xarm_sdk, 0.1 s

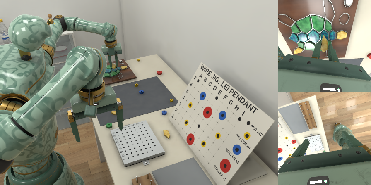R 419 -399 314, 0 1 -100, -97 -26 -1, 110. L 444 452 65, 2 -2 -100, 100 -2 2, 23. Base. Camera 505 -966 812, 4 83 -56, 99 -9 -5
right.set_servo_cartesian([418.8, -399.4, 313.9, -179.7, 0.3, -75.0])
right.set_gripper_position(850)
left.set_servo_cartesian([443.7, 452.5, 64.8, 178.9, 1.1, 88.7])
left.set_gripper_position(182)
base.move(0.0, 0.0, 0.0)

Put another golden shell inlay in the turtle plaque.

right.set_servo_cartesian([419.0, -399.4, 313.9, -179.7, 0.3, -75.0])
left.set_servo_cartesian([440.7, 506.8, 61.7, 179.2, 0.4, 101.9])
left.set_gripper_position(113)
base.move(-0.1, 0.1, 0.0)
